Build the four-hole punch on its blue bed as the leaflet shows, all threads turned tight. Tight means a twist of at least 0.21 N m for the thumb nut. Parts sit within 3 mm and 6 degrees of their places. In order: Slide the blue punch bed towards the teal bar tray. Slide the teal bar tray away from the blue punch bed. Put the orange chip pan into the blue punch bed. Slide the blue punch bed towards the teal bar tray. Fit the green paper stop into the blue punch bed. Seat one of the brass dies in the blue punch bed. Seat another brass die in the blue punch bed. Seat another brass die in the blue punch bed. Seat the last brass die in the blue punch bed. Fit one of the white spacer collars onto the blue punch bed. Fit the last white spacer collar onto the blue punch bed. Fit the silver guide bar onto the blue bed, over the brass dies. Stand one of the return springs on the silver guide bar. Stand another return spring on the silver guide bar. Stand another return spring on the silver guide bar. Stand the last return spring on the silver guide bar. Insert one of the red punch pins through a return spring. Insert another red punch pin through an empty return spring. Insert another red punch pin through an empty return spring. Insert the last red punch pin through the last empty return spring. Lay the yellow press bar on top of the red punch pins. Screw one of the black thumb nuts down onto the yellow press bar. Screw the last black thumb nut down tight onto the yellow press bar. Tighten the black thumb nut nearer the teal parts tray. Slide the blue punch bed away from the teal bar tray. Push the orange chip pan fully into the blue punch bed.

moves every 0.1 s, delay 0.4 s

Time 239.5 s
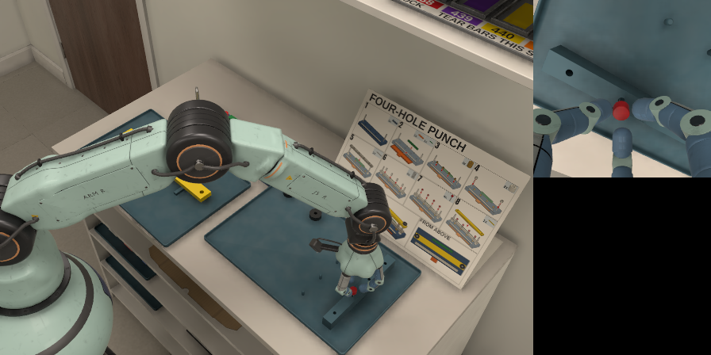C547 R554767422500600500568500573021t500481647i516509647m484509646e482656416

Rt500505500i495497500m504498500
hold
Rt500505500i495497500m504498500
Rt500505500i495497500m504497500
Rt500503498i495497497m504497498
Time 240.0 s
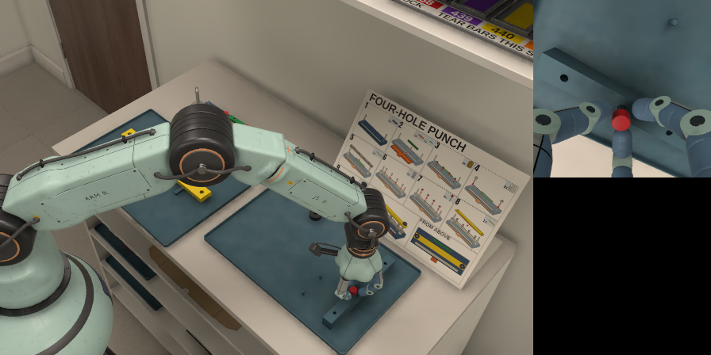C547 R554770421500600500568500573019t500482647i515509647m485509646e483659416

Rt500508496i489494493m510494494
Rt500512493i484491489m516491490
Rt500513493m516491490
hold
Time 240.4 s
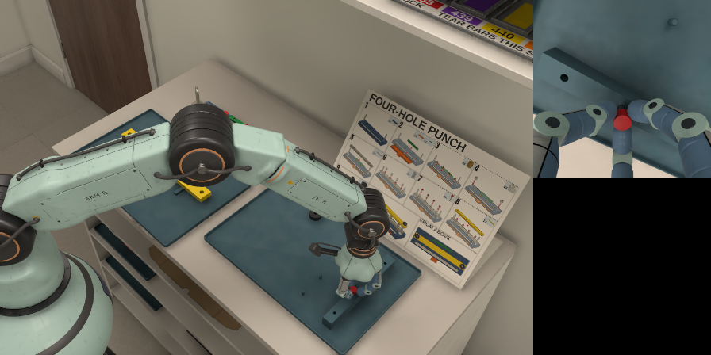C547 R554770421500600500568500573012t500486647i512507648m487508647e483658416

Rt500512494
hold
hold
R500489500
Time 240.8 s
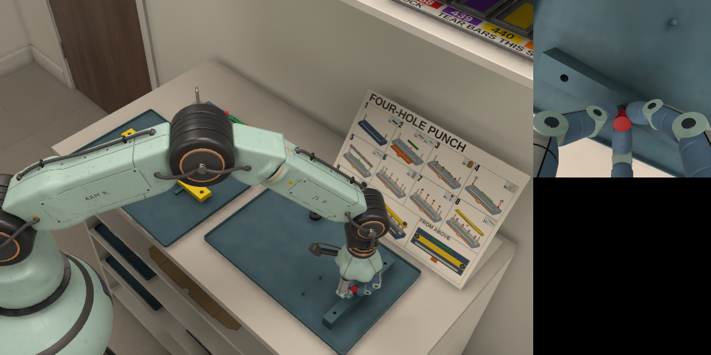C547 R554770421500600500568500573010t500487646i511506646m488507646e483659416

R499478501
R497473504
R495476509
R487485523500501500500
R480493536
R476496543500501500500
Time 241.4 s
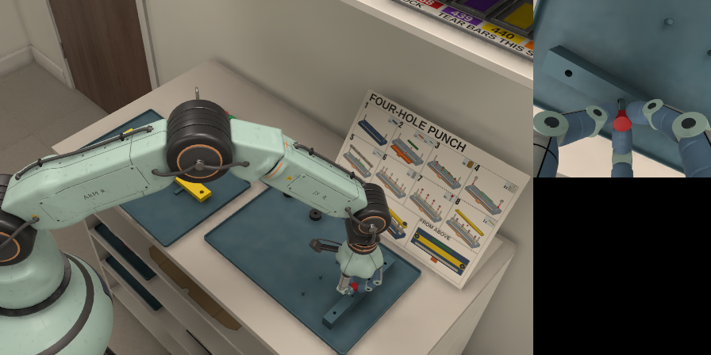C547 R554765422500600500568500573010t500487646i511506646m488507646e481655416

R475496544
R475496544500501501500
R475496543500502501500
R475496543
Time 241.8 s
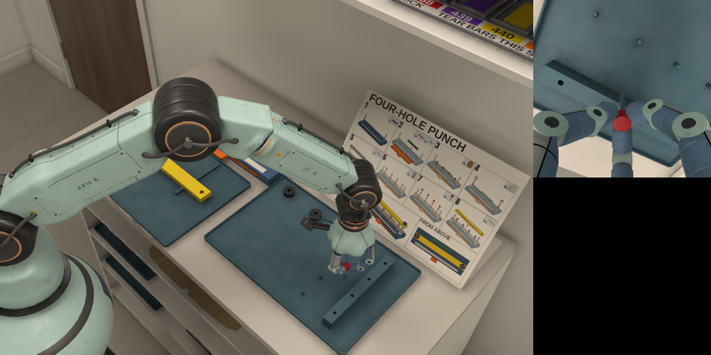C547 R549758431501600500569499573010t500487646i511506646m488507646e477647421

R475496545
R475497544501501500500
R476498543
R476498543
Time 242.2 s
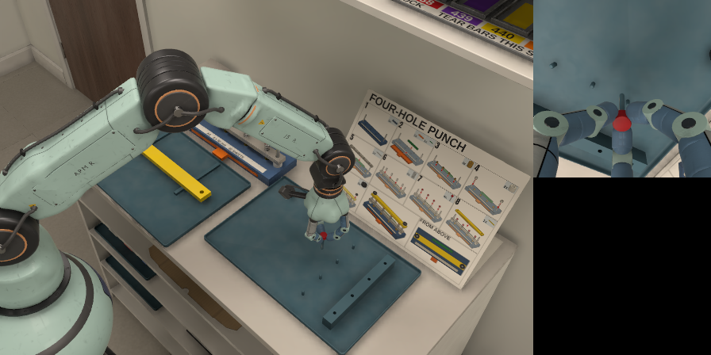C547 R537757450500600500570500571010t500487646i511506646m488507646e470642431

R475498543500501500500
R475498544
R476498544
R476499543501501501500
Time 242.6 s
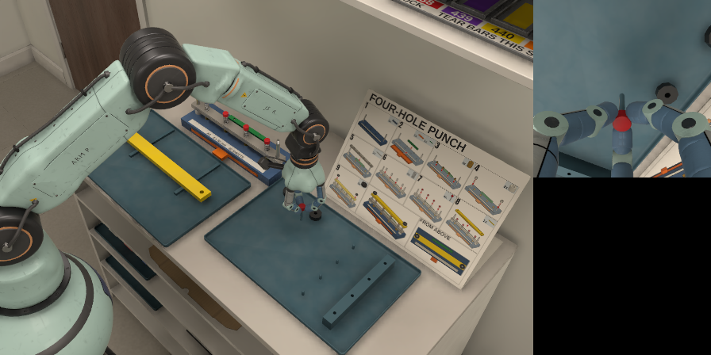C547 R525755472501600500571500570010t500487646i511506646m488507646e463638443

R475499544
R475498543
R474498544500501500500
R475499544
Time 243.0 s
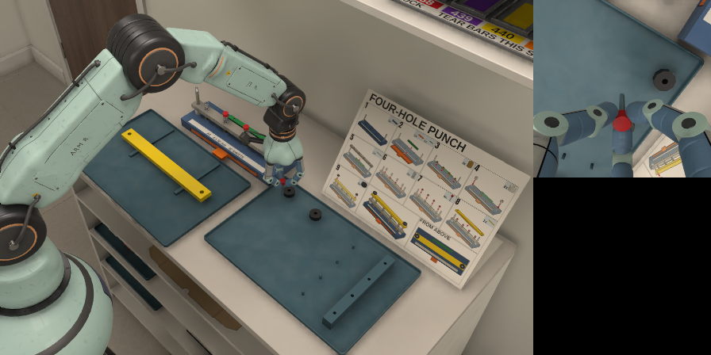C547 R515754489501600500572500569010t500487646i511506646m488507646e458638450

R476499543
R480500536
R485501526
R491500515
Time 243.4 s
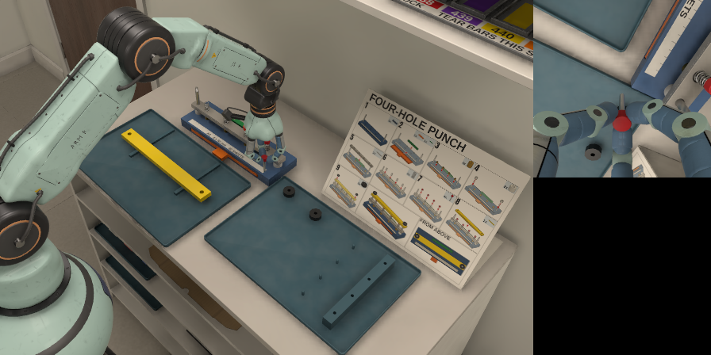C547 R503754508500600500573500568010t500487646i511506646m488507646e452641459

hold
hold
hold
B500502500
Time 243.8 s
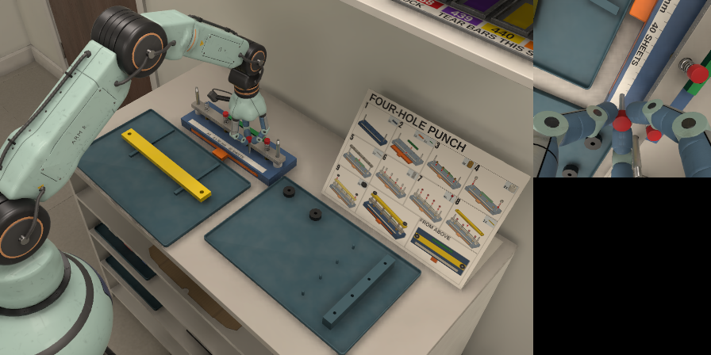C547 R494754524500600499573500568010t500487646i511506646m488507646e448645467

B500509500
B500517500
B499524500
B499526500
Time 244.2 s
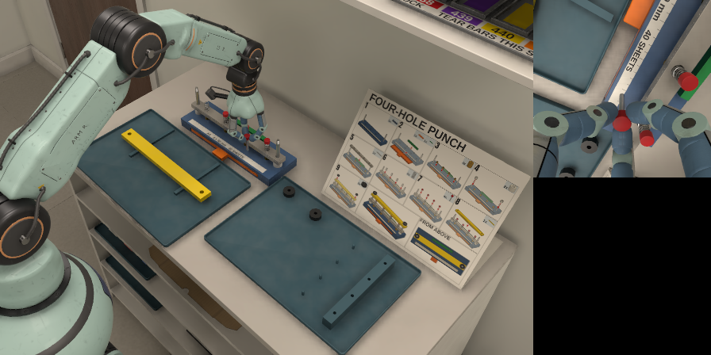C547 R494753525500600500573500568010t500487646i511506646m488507646e447645468

Ri485493491 B499524500
B500517500
B500509500
hold
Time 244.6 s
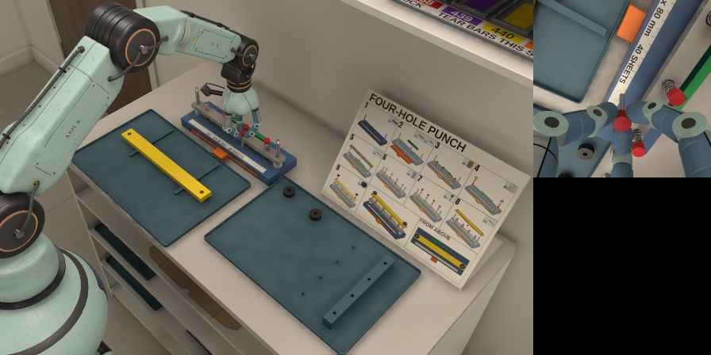C547 R489753530500600500573500568010t500487646i511506646m488507646e442645472

hold
hold
hold
hold
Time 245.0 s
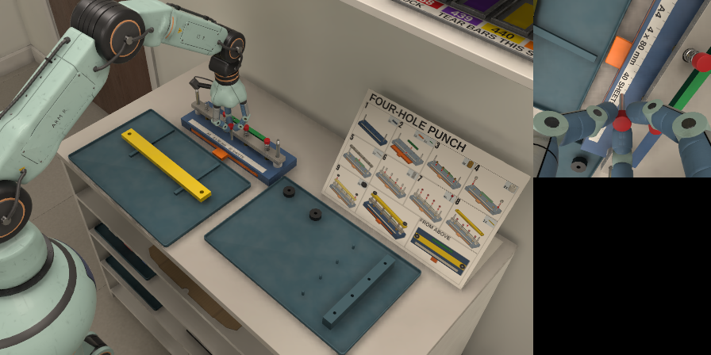C547 R482753536500600500573500568010t500487646i511506646m488507646e437645478

hold
hold
R495496507
R490493517
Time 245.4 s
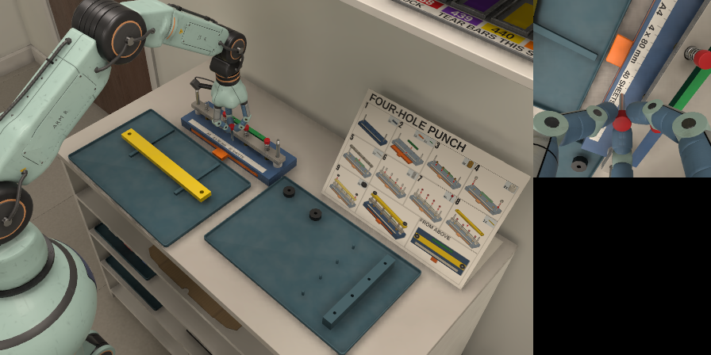C547 R483753535500600500573500568010t500487646i511506646m488507646e437645477

R485490526
R481489531
R479488535500501500500
R478489537
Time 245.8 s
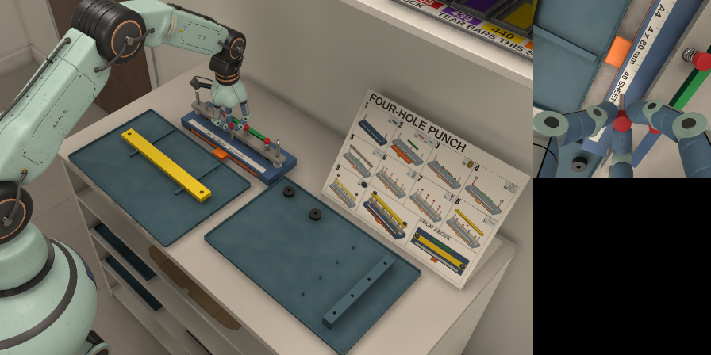C547 R482753536500600500573500568010t500487646i511506646m488507646e436645478

R478490538
R479491537501501500500
R482494534
R487499526
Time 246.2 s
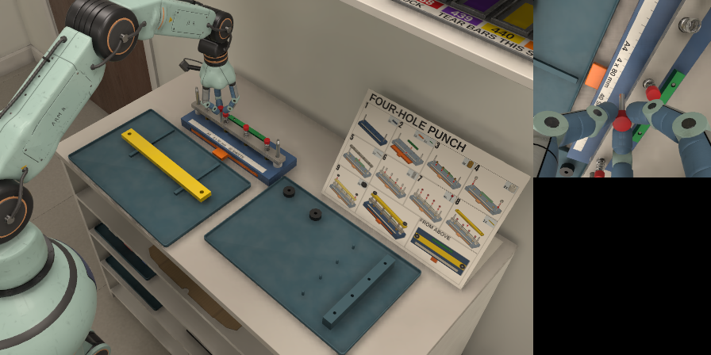C547 R474748550500600500573500568010t500487646i511506646m488507646e431648484

R492507515
R497512506
R500509501
hold
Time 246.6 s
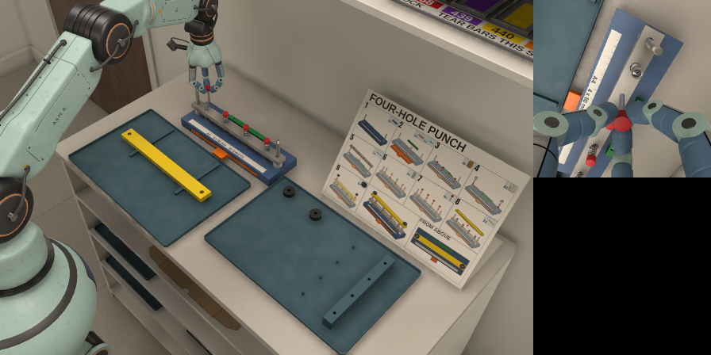C547 R464744567500600500574500567010t500487646i511506646m488507646e426660493

hold
hold
R500503500
R500506501
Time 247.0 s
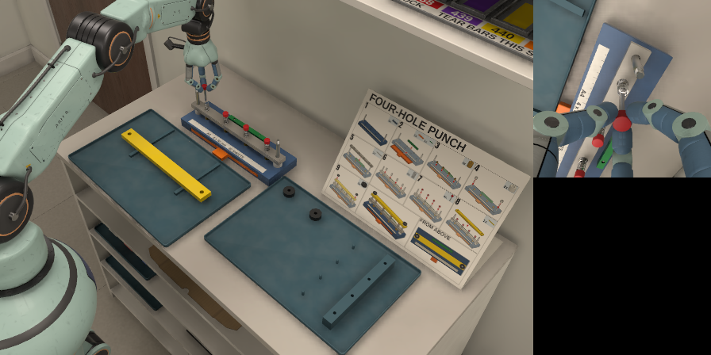C547 R463748570500600500574500567010t500487646i511506646m488507646e426663494

R500511501500500501500
R500514500
R500515500
R500514500i485493492m516490490
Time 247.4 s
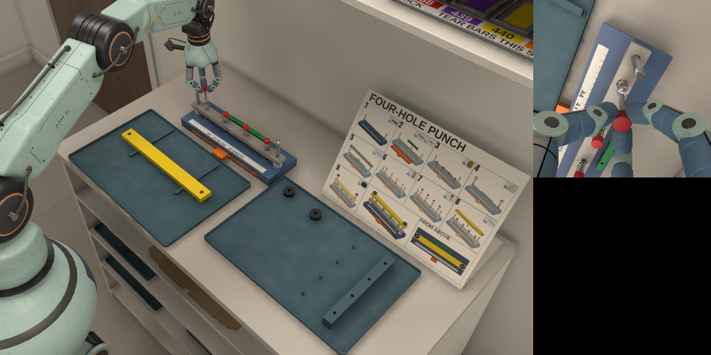C547 R463749570500600500574500567010t500487646i511506646m488507646e426663494

R500509500
hold
hold
R500500500
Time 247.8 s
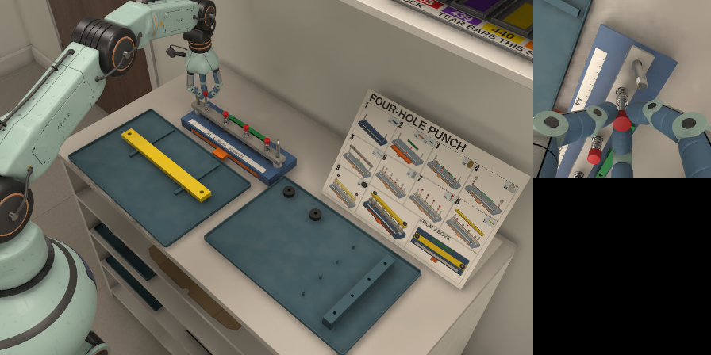C547 R463754570499600500574501567010t500487646i511506646m488507646e427666495

hold
hold
R501500500
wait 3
R500501500
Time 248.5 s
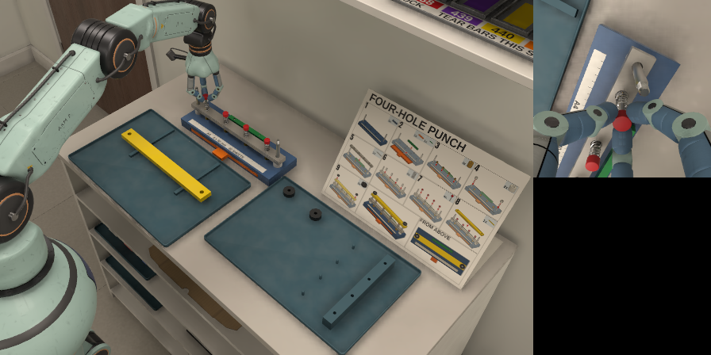C547 R463756570499600500574500567010t500487646i511506646m488507646e427667495

R500503500
R500505500
R500506500
R500506500
R500506500
R500505500
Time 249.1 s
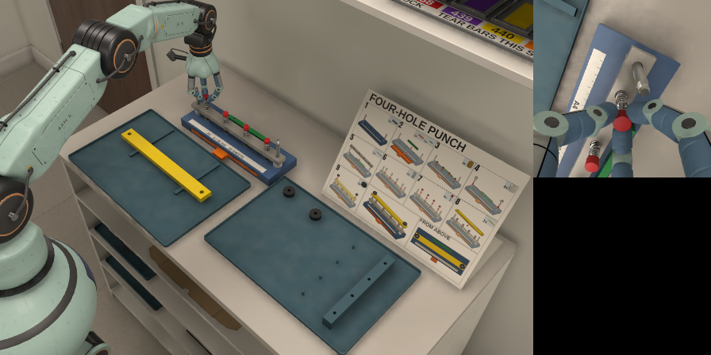C547 R463757570499600500574500567010t500487646i511506646m488507646e427668495

R500503500
hold
hold
Rt500509495i488494493m513492492
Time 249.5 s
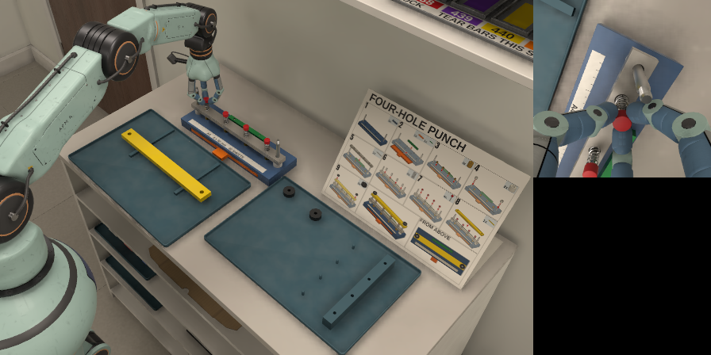C547 R463759570499600500574500567010t500487646i511506646m488507646e427669496

Rt500504498i495498498m505497497
Rt500499500i501500500m499500500
Rt500497500i503502500m498501500
Rt500496500i503502500m497502500
hold
Ri503501500
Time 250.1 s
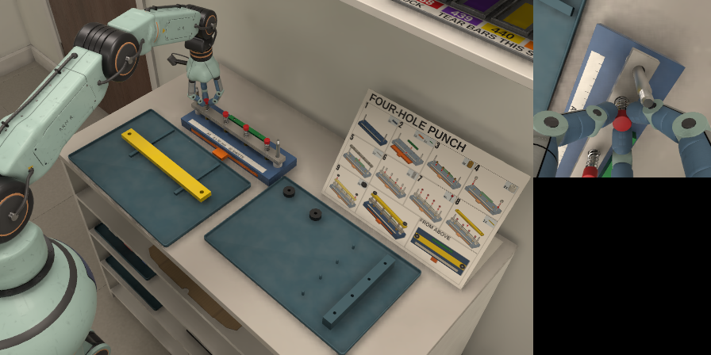C547 R463760570499600500574500567012t500487646i512507647m487507646e427670496

Rt500499500i502501500
Rt500499500
hold
hold
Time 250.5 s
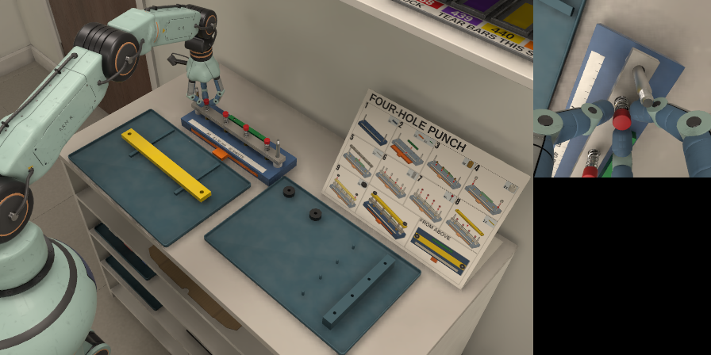C547 R463760570499600500574500567020t500482646i515509647m484509646e427670496

R500490499
R500481496t500494500i505503500m494503500
R498482485t500482500i515509500m484509500
R495490473500499500500t500482500i516509500m484509500
R487499463t500488500
R478507458499498500500
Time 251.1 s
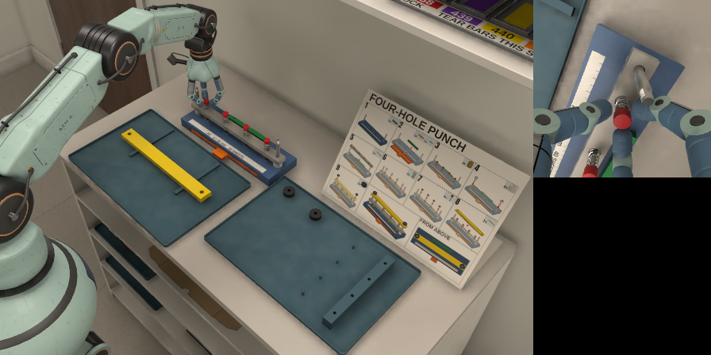C547 R463757570499600501574500567022t500481646i517509647m484510646e427666495

R472512458499498500500i502501500
R471515462499498500500
R471517462
R472517462499499500500
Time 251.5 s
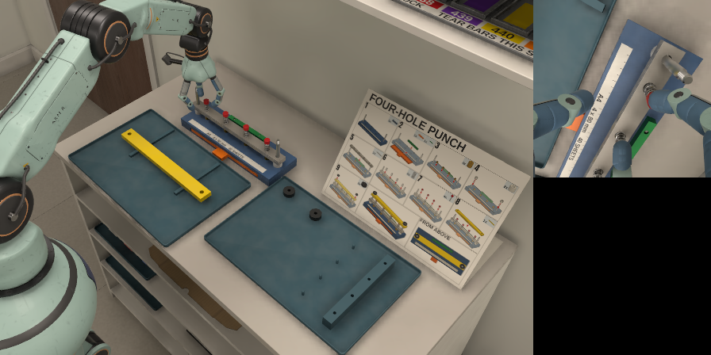C547 R459755556500600501573500568058t500463646i532518647m468518646e424647487

R473518463500498500500
R476519468
R484520480499499501500
R493519492
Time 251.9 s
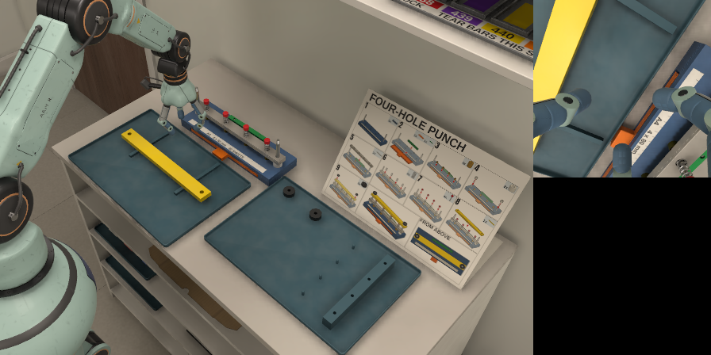C547 R447761539500600500572500570060t500462646i533519647m467519646e420637482

R499512498
hold
R500500500
hold
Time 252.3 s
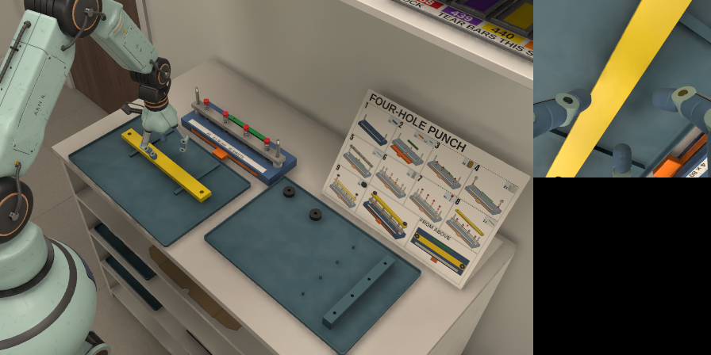C547 R438768528500600500570499571060t500462646i533519647m467519646e418635481

R500502501
R500508501
R500514501
R500515501
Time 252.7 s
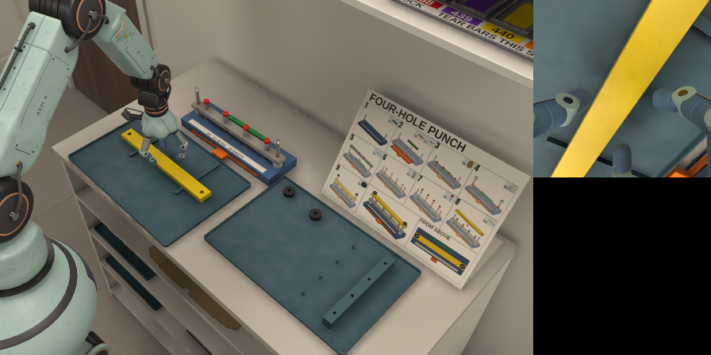C547 R438771527500600500570500571060t500462646i533519647m467519646e419637483

R499513500
R499507499
R500502500
hold
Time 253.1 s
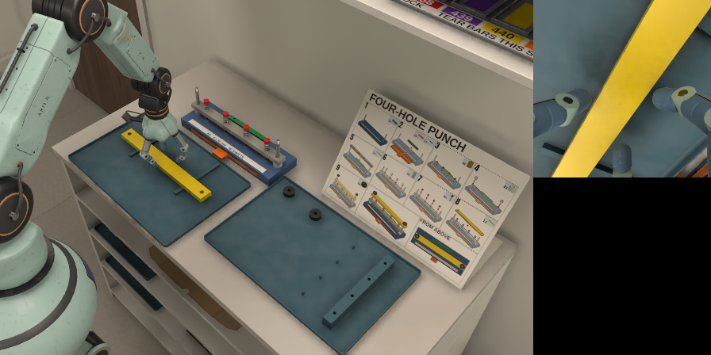C547 R438776528500600500570500571060t500462646i533519647m467519646e420640485

Rt500505500i495497500m504498500
hold
Rt500505500i495497500m504498500
Rt500502500i495497500m504498500
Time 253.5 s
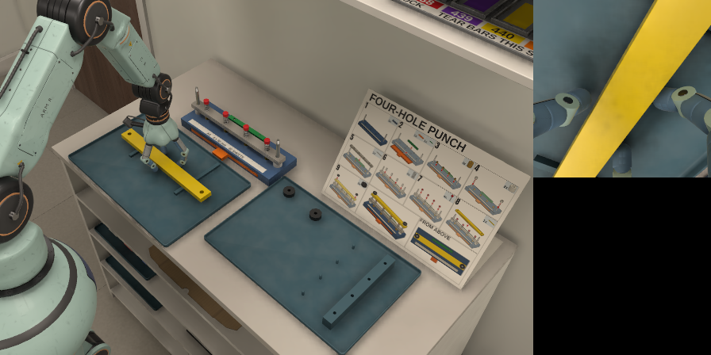C547 R438778527500600500570500571060t500462646i533519647m467519646e420642486

Rt500499500i499500500m504498500
Rm504497500
Rm504497500
Rm504497500
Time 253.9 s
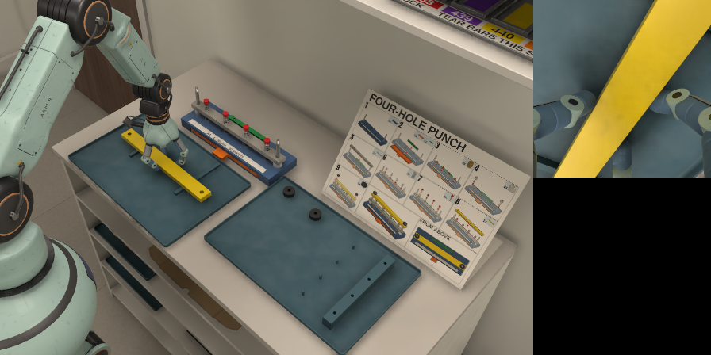C547 R438778527500600500570500571050t500466647i528516647m472517646e420642486

Rm504497500
Rm505496500
hold
Rt500504499i495497498m505496498
Rt500512496i485491494m513491493
Rt500519494i478487490m521486488
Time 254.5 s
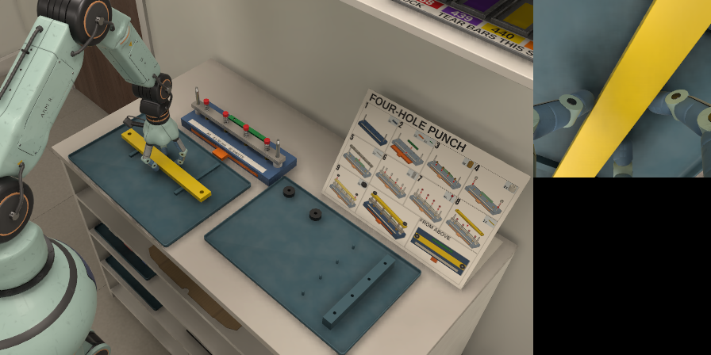C547 R438778528500600500570500571048t500465647i528517647m476515647e420642486

Rt500521492i480487490m521485487
Rt500523492i487487493m515485490
Rt500524491i494487495m508484493
Rt500521492i496487496m506484494
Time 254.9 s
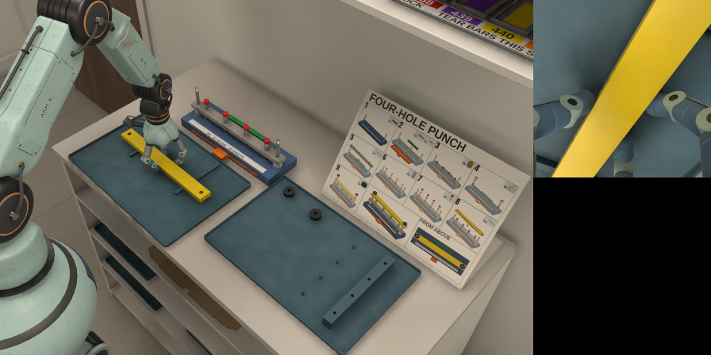C547 R438779527500600500570500571038t500467646i520514645m482514645e420642486

Ri497486496m506483494
hold
R501501500496500504500t500522492i497485496m505482494
R501501501493500507500i489489493m512487491
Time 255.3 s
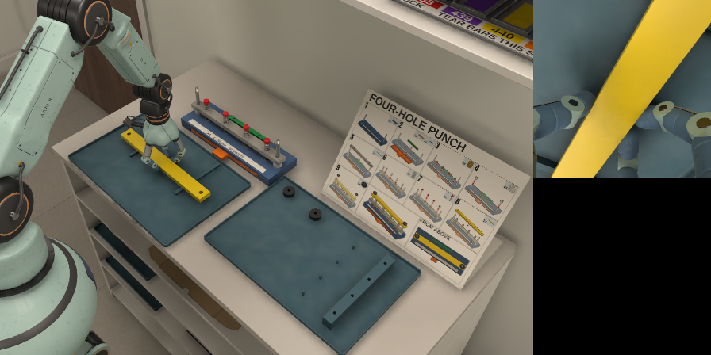C547 R438779527500600500570500571029t500467646i512513642m489513643e420642486

R501493501495500505500
R501483501
R507474503
R515469507
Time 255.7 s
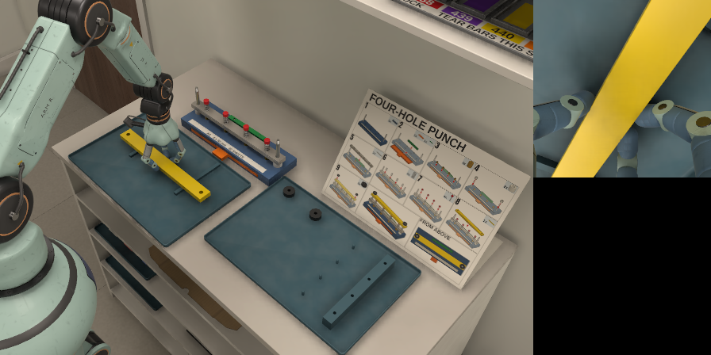C547 R438779527497600497570504571029t500466646i513512643m490512643e421643486

R527470512i492489494m509485492
R537472517501500499500
R541475519
R542474520
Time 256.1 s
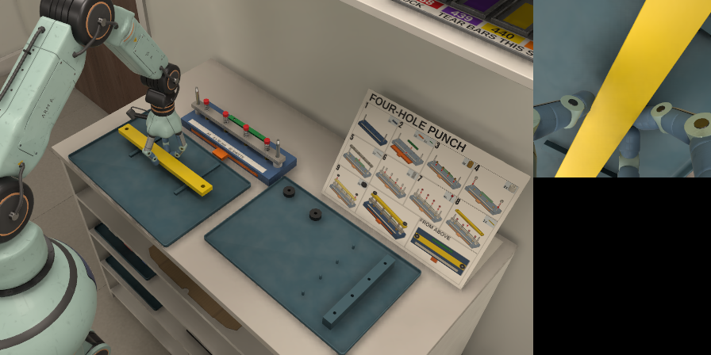C547 R440771529493600493570510571027t500466646i511512642m492513642e422640484

R541475519500499499500
R541477519501499499500i493488494m508485493
R543477520501499499500
R542478520501499498500
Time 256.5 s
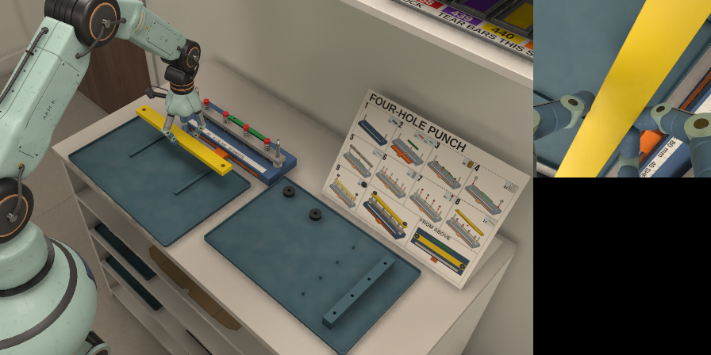C547 R454760535494600494570509571027t500466646i510512642m492513642e426641482

R539480519m507484492
R533485516501500499500
R521497510501500499500
R509508504
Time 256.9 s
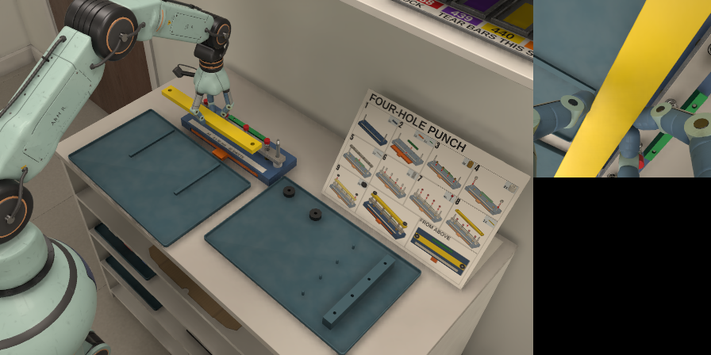C547 R473750544494600494569508572027t500466646i510512642m492512642e433649483

R502508501
Ri494487494m506483493
R500498500
hold
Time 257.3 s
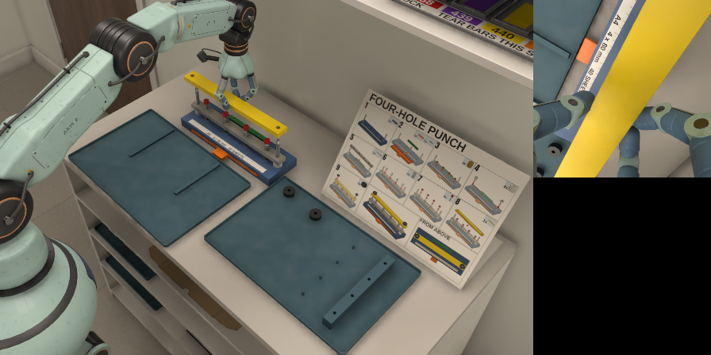C547 R487746551496600495568506573027t500466646i510512642m492512642e439664486

R500499500
R500501500
R499503500499502500500
R499504500
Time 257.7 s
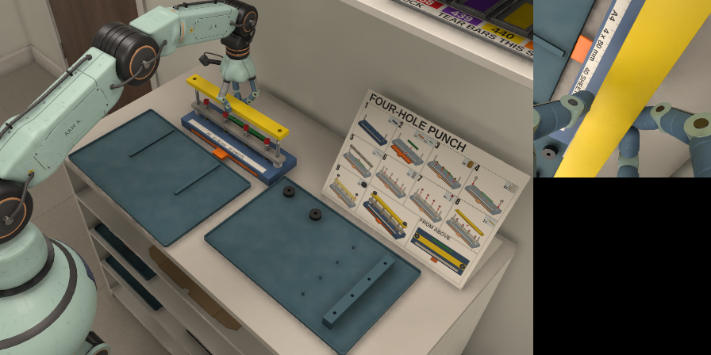C547 R487747552496600496569506573027t500466647i511512642m492512642e439664486

R499504500499502500500
R500504499
R500505499i495487495m505482493
R500505499
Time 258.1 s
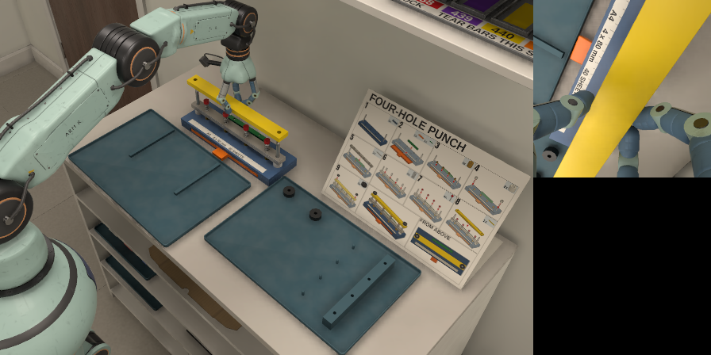C547 R487749552496600495570506571027t500466647i510512642m492512642e439665487

R500505500
R500504500
R500504500
R500504500
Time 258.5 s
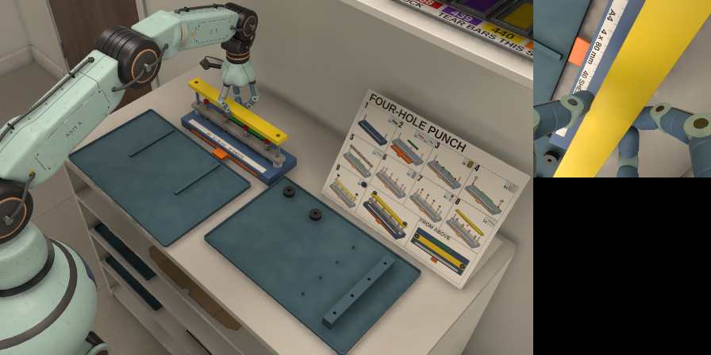C547 R487752551496600495571507570027t500466647i510511642m491511642e440667487

R500504500
R499504500
R499504499
R500504499i496488495m504482493
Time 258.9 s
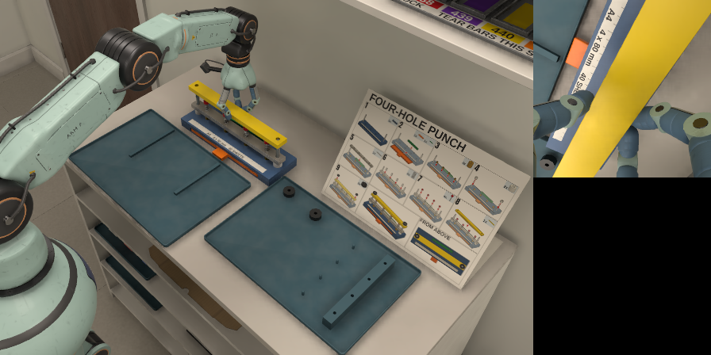C547 R487754552496600495571507570027t500465647i510511642m491511642e440668487

R500504500
R500504500
hold
hold
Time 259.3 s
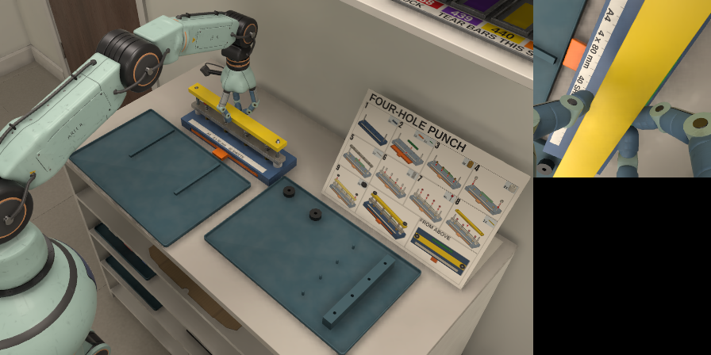C547 R487756551496600495571507570027t500465647i511511642m491511642e440669488

Rt500524491i497488496
hold
hold
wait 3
R500500500t500512496i498495498m503493497
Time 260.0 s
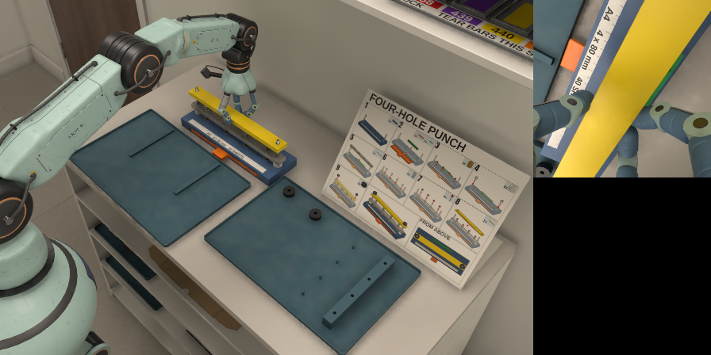C547 R487758551496600495571507570027t500465647i511511642m491511642e440670488

Rt500499500i499500500m501500500
Rt500498500i502501500m498501500
Rt500497500i504502500m496502500
Rt500494500i515506502m484506502
Rt500493499i519507503m478508503
Rt500499500i515505503m482505503
Rt500505500i508502502
Rt500506500m497500501
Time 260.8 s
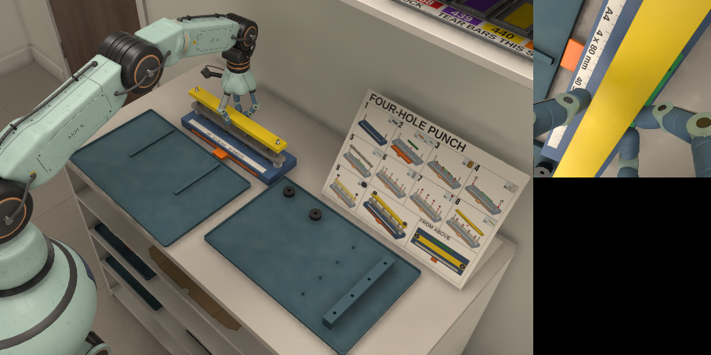C547 R487758551496600495571507570038t500460647i516514643m486514643e440670488

Ri502500501m499499501
hold
hold
R500489500
